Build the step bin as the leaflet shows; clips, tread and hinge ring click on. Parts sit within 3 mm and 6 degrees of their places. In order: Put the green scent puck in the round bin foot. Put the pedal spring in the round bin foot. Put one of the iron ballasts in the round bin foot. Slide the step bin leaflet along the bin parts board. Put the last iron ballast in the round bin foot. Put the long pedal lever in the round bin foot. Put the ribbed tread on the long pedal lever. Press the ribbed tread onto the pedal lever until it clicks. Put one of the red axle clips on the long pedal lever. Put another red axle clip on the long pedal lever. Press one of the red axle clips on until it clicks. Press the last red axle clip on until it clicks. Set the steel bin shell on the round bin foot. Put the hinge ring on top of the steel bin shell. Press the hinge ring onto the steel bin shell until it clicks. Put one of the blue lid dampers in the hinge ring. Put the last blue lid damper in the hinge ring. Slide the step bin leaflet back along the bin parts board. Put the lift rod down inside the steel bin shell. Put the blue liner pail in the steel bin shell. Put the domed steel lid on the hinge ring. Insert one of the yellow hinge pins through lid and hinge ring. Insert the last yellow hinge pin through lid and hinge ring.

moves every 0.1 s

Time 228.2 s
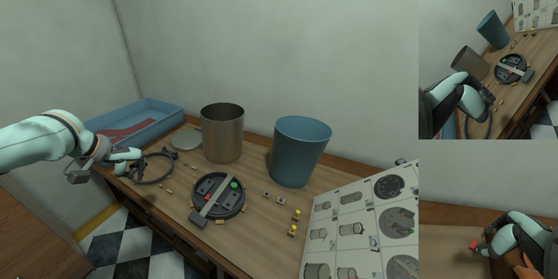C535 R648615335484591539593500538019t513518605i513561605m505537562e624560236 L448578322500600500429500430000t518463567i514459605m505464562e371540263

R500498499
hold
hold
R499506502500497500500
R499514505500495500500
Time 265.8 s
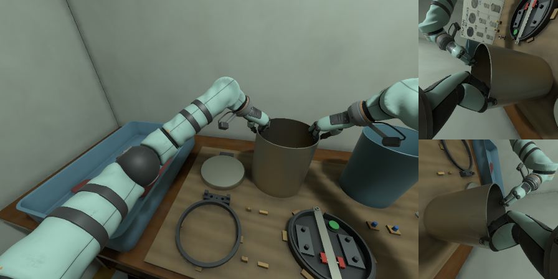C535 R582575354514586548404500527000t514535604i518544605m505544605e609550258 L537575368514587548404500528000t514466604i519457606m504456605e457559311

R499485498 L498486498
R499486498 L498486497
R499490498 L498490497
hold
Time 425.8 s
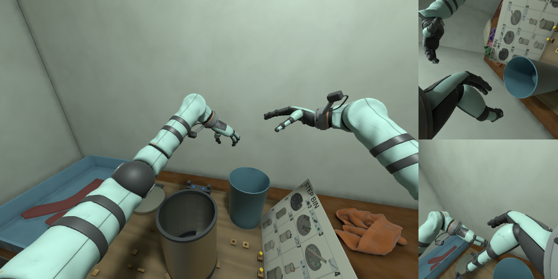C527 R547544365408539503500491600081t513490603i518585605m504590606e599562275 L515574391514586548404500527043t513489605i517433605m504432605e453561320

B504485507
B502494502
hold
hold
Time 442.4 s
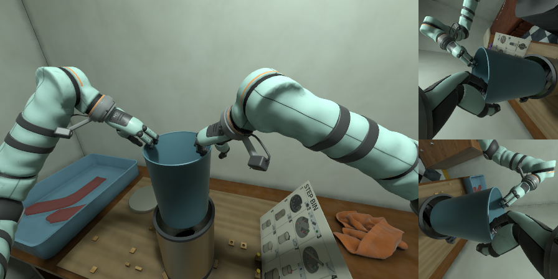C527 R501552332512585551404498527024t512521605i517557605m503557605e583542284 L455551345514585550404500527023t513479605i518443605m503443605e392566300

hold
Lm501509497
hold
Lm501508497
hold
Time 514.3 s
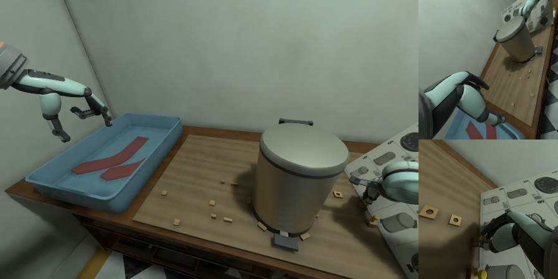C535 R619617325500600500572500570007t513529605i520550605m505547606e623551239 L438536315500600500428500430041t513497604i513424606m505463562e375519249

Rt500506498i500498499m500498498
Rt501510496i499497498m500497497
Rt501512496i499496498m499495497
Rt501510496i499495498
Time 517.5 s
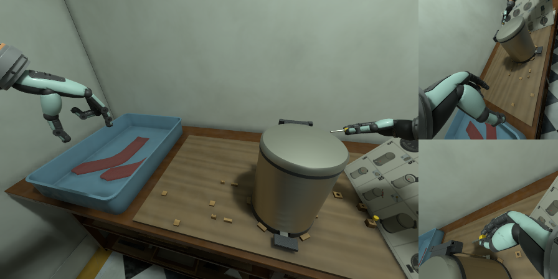C535 R595563344410531532544547577002t513532604i520550605m506544605e624549237 L438536315500600500428500430041t513497604i513424606m505463562e375519249

R482498507505501516500
R479500506504501514500
R481500504503501511500
R487499502502500506500
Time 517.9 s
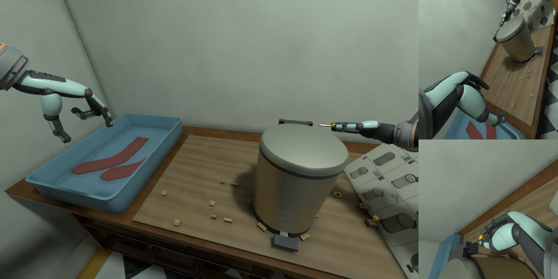C535 R588562347406508534534551579002t513532604i520550605m506544605e623555239 L438536315500600500428500430041t513497604i513424606m505463562e375519249

R494499500501500502500
hold
hold
R500499499501499500500i498491497m500499500
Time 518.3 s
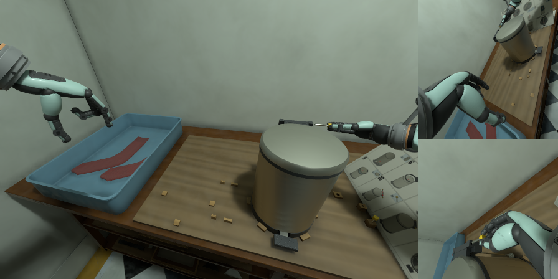C535 R585562348406504535532551580002t513532604i520550605m506544605e623556239 L438536315500600500428500430041t513497604i513424606m505463562e375519249

R499500500
R498499500500499500500
hold
hold
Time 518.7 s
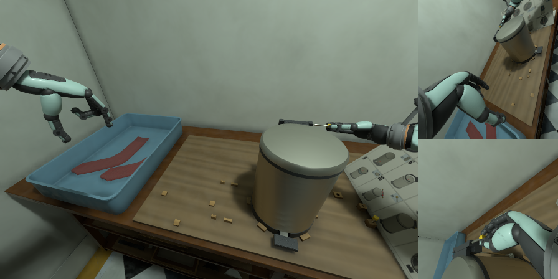C535 R585562348406504533531551581002t513532604i520550605m506544605e622557240 L438536315500600500428500430041t513497604i513424606m505463562e375519249

hold
R500498499500501499500
R500498499499501497500
R500498498499501497500
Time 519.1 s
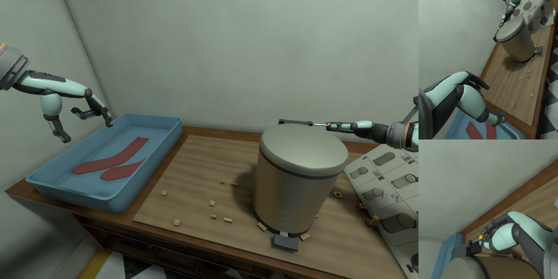C535 R585562348406507534533550580002t513532604i520550605m505544605e623556240 L438536315500600500428500430041t513497604i513424606m505463562e375519249

R500499498499502497500
R500498498499502497500
R500497499499501497500
R500498499
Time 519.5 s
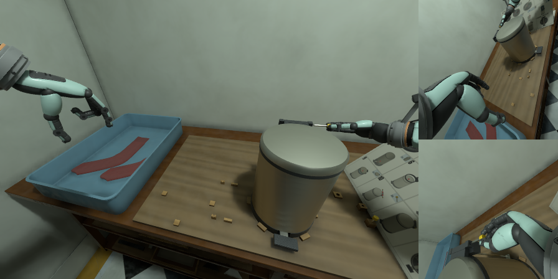C535 R585562348407511536537550578002t513532604i520550605m505544605e623553240 L438536315500600500428500430041t513497604i513424606m505463562e375519249

hold
hold
R500498499500501499500
R500498498500502498500
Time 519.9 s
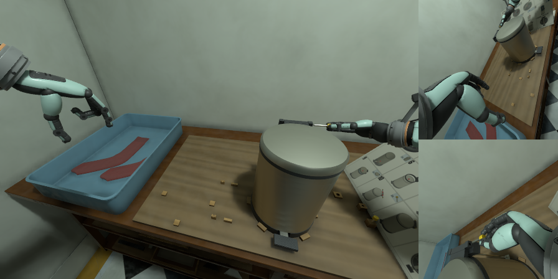C535 R585562348408512537538550578002t513532604i520550605m505544605e623552239 L438536315500600500428500430041t513497604i513424606m505463562e375519249

R499498498500502497500
R499498498499502497500
R500498498499502498500
R500498499499502498500
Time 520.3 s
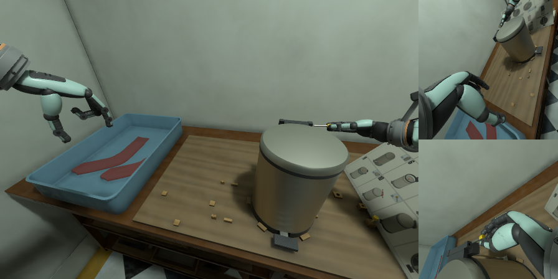C535 R585562348410516540542549576002t513532604i520550605m505544605e623550239 L438536315500600500428500430041t513497604i513424606m505463562e375519249

hold
hold
hold
R499498498500499499500
hold
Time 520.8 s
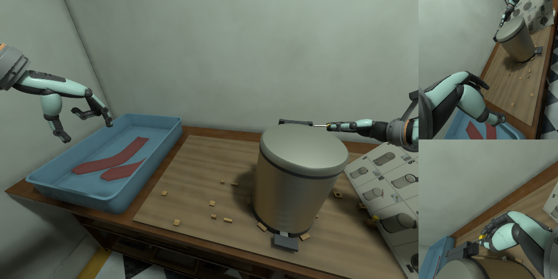C535 R585562348410518540543549576002t513532604i520550605m505544605e623549239 L438536315500600500428500430041t513497604i513424606m505463562e375519249

R498498499500500499500
R497498499500500499500
R496498499
R496499500
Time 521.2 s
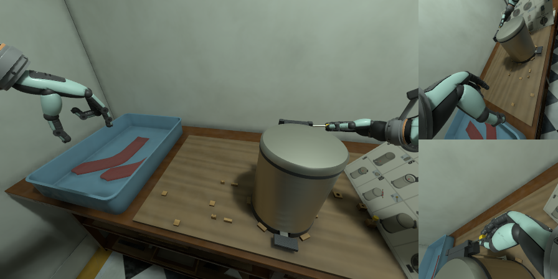C535 R584562348410519539543549576002t513532604i520550605m505544605e623548239 L438536315500600500428500430041t513497604i513424606m505463562e375519249

R497499500
Rm500501500
hold
hold
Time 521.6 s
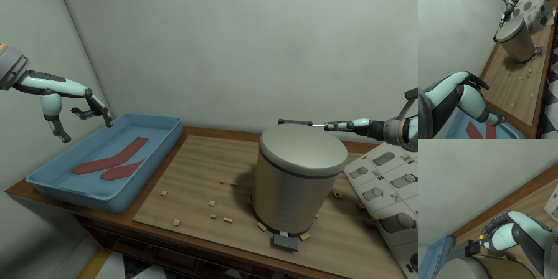C535 R583562348410519540543549576002t513533604i520550605m505544605e623548239 L438536315500600500428500430041t513497604i513424606m505463562e375519250

R501499498
R504499497501499500500
R504499498
hold
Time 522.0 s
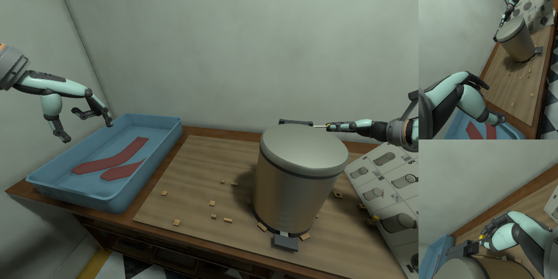C535 R585562348410519539543548576002t513533604i520550605m505544605e623549239 L439536315500600500428500430041t513497604i513424606m505463562e375519249

hold
hold
R500498499499500499500
R500498499499501498500
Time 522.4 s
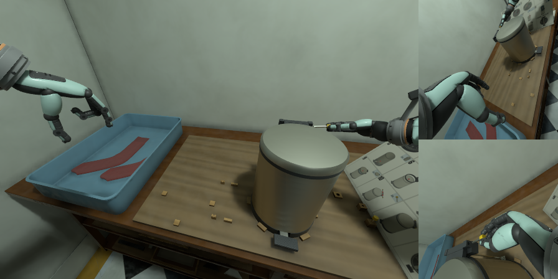C535 R585562348410519539543548576002t513533604i520550605m505544605e623549239 L438536315500600500428500430041t513497604i513424606m505463562e375519249

R500497499499501497500
R500497499499501496500
R500498500499501497500
R500498500500501497500
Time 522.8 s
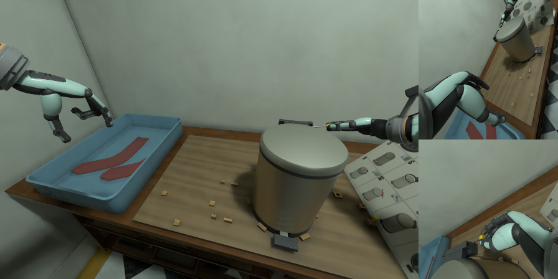C535 R585562348412524540547547575002t513533604i520550605m505544605e623547239 L438536315500600500428500430041t513497604i513424606m505463562e375519249

R500498499500501498500
hold
hold
hold
R500499499500501501500t503509497
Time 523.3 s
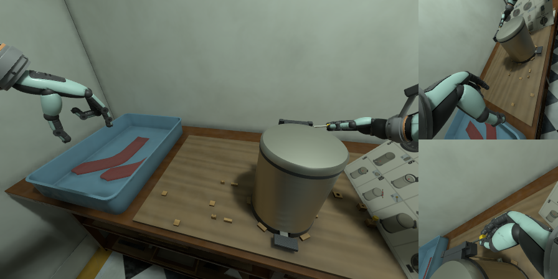C535 R585562348412526541548547574002t513533604i520550605m505544605e623546239 L438536315500600500428500430041t513497604i513424606m505463562e375519249

R499499498500502501500
R499499498501502501500
R499498499501502502500
hold
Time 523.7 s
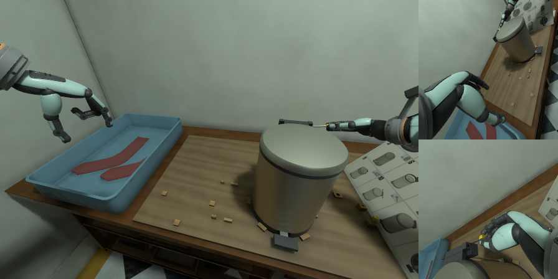C535 R585562348413523544549548573002t513533604i520550606m505544605e623546238 L438536315500600500428500430041t513497604i513424606m505463562e375519249

R500499499500501500500
R500499498
hold
R499498499
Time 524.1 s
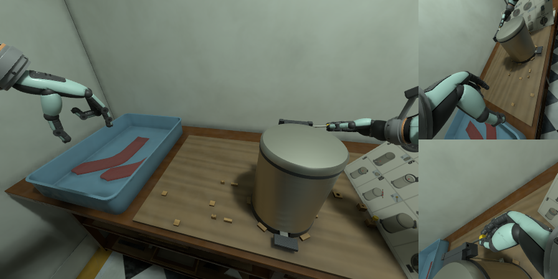C535 R585562348413523544550548572002t513533604i520550606m505544605e623546238 L438536315500600500428500430041t513497604i513424606m505463562e375519249

R498498499
R497499499500501500500
R496499500
R495498500
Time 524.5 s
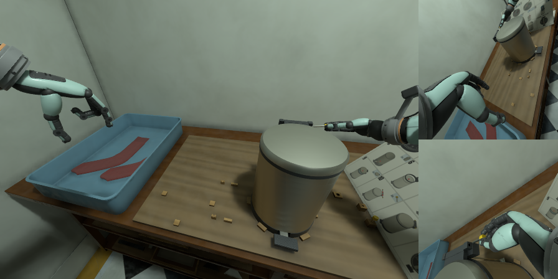C535 R583562349414523545550548572002t513533604i520550606m505544605e623545239 L438536315500600500428500430041t513497604i513424606m505463562e375519249

hold
hold
R498499500
hold
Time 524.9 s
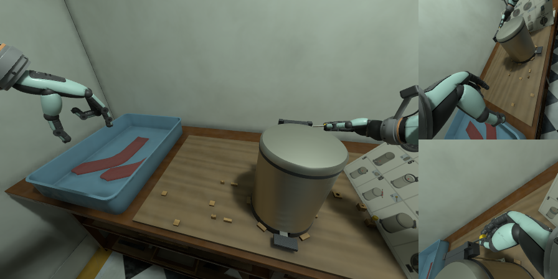C535 R583562349414523545551548572002t513533604i520550606m505544605e623545239 L438536315500600500428500430041t513497604i513424606m505463562e375519250

R499499499
R501499497
R503499496
R503499497
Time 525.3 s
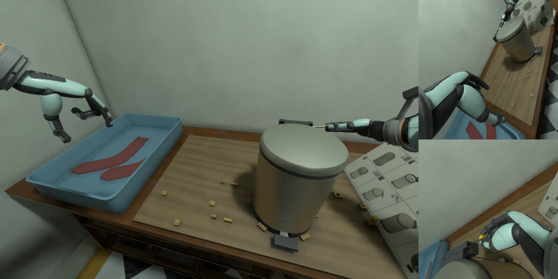C535 R584562348414523545550548572002t513533604i520550606m505544605e623545238 L439536315500600500428500430041t513497604i513424606m505463562e375519249

Rt501509497
hold
hold
R501498499500501499500
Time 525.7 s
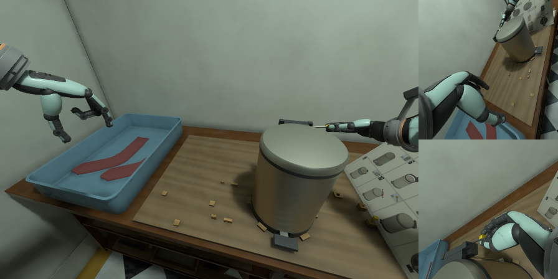C535 R584562348414524545551548572002t513533604i520550606m505544605e623545238 L438536315500600500428500430041t513497604i513424606m505463562e375519249

R501498499499501498500
R500498499499501497500
R500498499499501497500
R500498499499500497500
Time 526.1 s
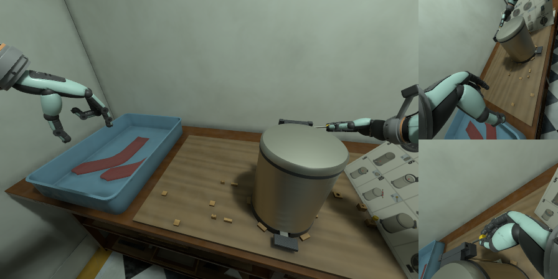C535 R585562348416528546554547570002t513533604i520550606m505544605e623544238 L438536315500600500428500430041t513497604i513424606m505463562e375519249

R500498498499500497500
hold
R500498499
hold
hold
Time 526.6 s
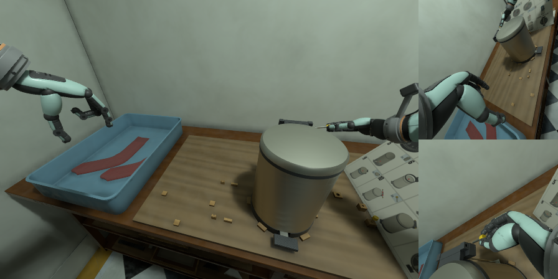C535 R585562348416530546555546570002t513533604i520550606m505544605e623543238 L438536315500600500428500430041t513497604i513424606m505463562e375519249

R500498498501501500500
R499498498501503501500
R498499498500503501500
R498499498500503501500
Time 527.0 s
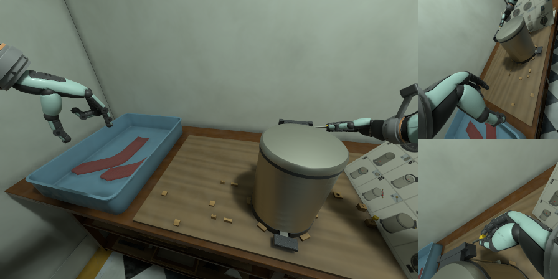C535 R585562348417529548556546569002t513533604i520550606m505544605e623542238 L438536315500600500428500430041t513497604i513424606m505463562e375519249

hold
hold
R500498499
hold
hold
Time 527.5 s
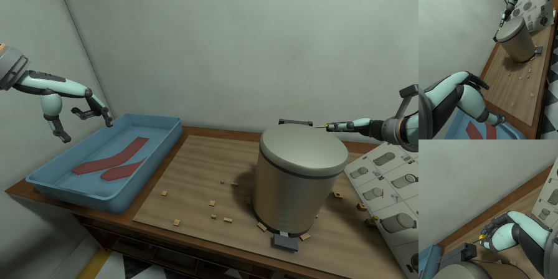C535 R584562348418528550557546568002t513533604i520550606m505544605e623542237 L438536315500600500428500430041t513497604i513424606m505463562e375519249

R500499499501499501500
R500499499501498502500
R501499499501497502500
R501498499501497502500
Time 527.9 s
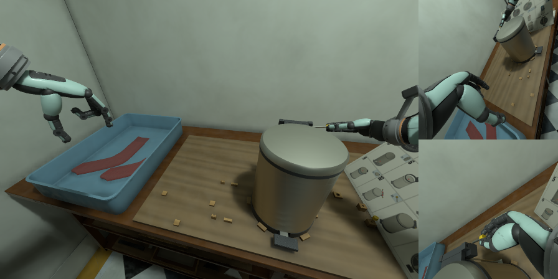C535 R584562348416526548554547570002t513533604i520550606m505544605e623543237 L438536315500600500428500430041t513497604i513424606m505463562e375519249

hold
hold
hold
R499498499
R499499499500501499500
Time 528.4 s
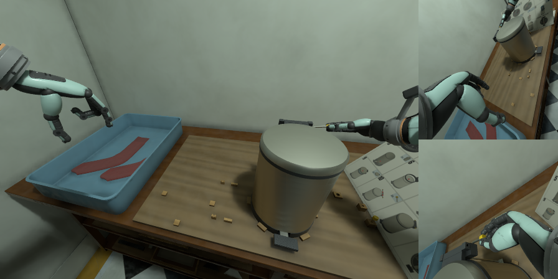C535 R584562348415525547553547571002t513533604i520550606m505544605e623544238 L438536315500600500428500430041t513497604i513424606m505463562e375519249

R498499499e498494504
R497498499499500499500e498495503
R496498500
R495498501
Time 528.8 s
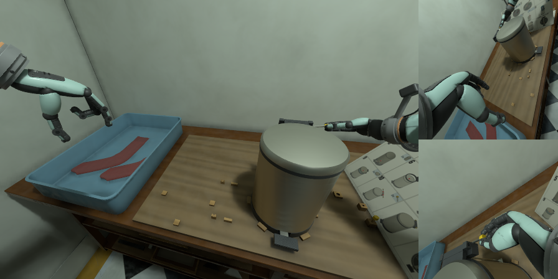C535 R583562348416527547554547570002t513533604i520550606m505544605e623542238 L438536315500600500428500430041t513497604i513424606m505463562e375519249

hold
hold
hold
hold
R501498498
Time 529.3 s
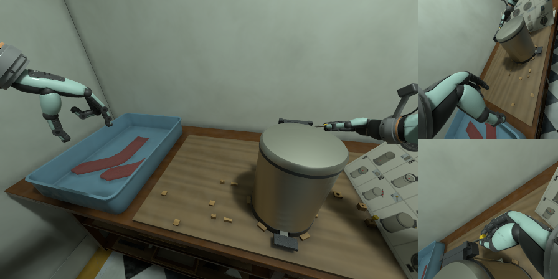C535 R583562348416527547554547570002t513533604i520550606m505544605e622542239 L438536315500600500428500430041t513497604i513424606m505463562e375519249

R504499498500499500500
hold
R501499498500499500500
hold
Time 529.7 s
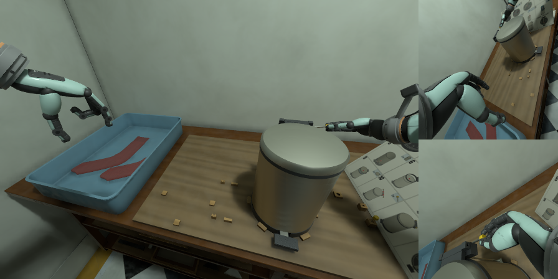C535 R584562348415527546553547571002t513533604i520550606m505544605e623542238 L438536315500600500428500430041t513497604i513424606m505463562e375519249

hold
R500498499
R501499500500499501500
hold
